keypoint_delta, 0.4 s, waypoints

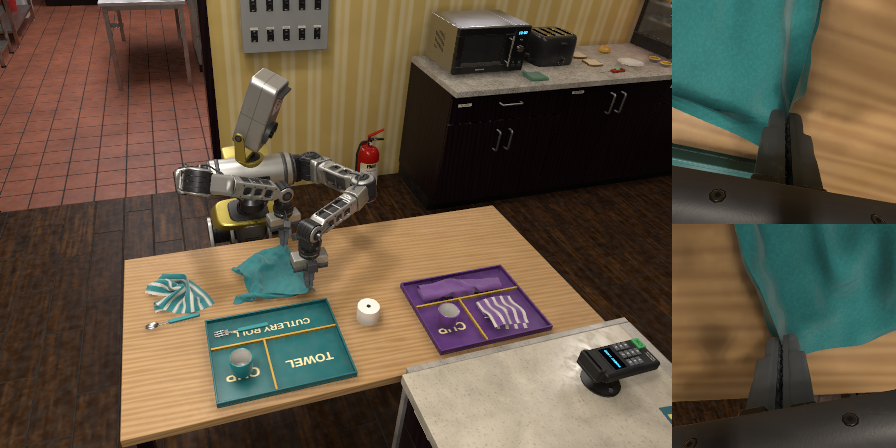R -137 1141 1468, 0 100 0, -89 0 -45, 2. L -40 1142 1258, 0 100 0, 95 0 32, 2. Base. Camera 1178, 2 58 81, 100 -4 0

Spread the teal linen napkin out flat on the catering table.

R483445490503500500497500492 L497445502504500500498500492
